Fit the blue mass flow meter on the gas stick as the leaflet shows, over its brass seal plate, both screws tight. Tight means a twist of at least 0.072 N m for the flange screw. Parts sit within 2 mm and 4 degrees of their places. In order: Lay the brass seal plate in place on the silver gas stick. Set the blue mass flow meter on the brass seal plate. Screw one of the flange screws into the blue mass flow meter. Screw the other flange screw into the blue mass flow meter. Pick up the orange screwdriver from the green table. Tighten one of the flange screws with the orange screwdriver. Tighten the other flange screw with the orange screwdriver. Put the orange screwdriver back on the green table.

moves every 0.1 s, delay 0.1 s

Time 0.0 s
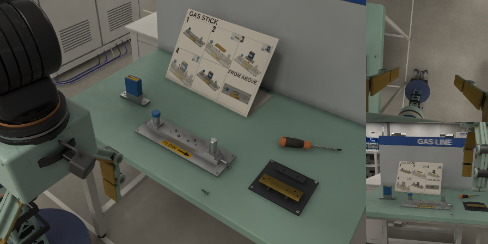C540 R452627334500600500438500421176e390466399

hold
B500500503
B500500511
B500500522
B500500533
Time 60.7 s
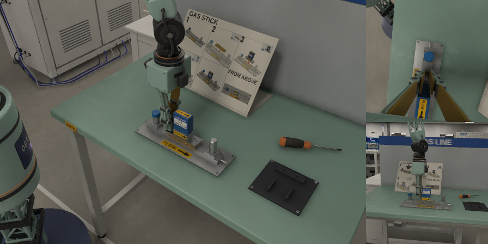C540 R487686479500600500561500579014e448490474

R502500488
R511499488
R513500495
R509500506
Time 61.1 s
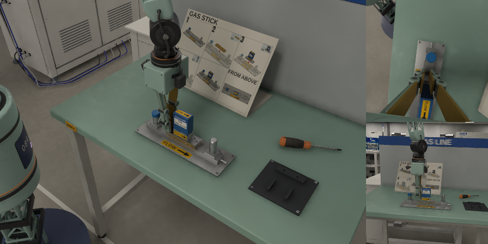C540 R488686476501600501561499579015e449490471

R498500513
R489500512
R487500505
R491501495
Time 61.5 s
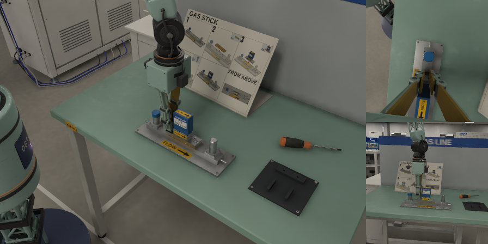C540 R487686478500600500561500579015e449490473

R502500488
R512500487
R513501495
R509500506
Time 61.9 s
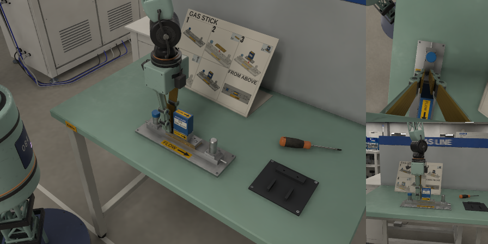C540 R489686476500600501561499579014e449490470

R498500513
R489500513
R488500505
R490500495
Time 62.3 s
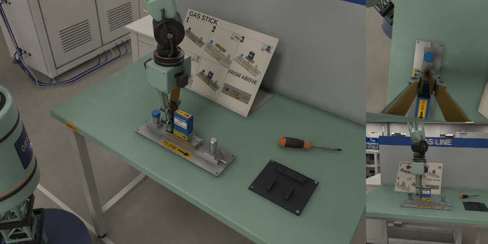C540 R487686478500600500561500579015e449490473

R501500487
R512500487
R513500495
R509500506
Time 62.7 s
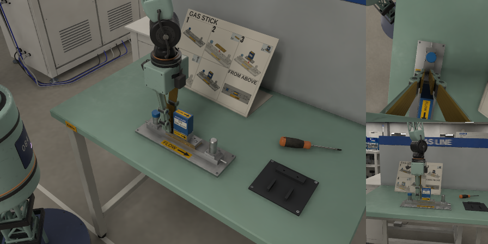C540 R488686476501600501561499579015e449490471

R498500513
R489500513
R488500505
R491500495
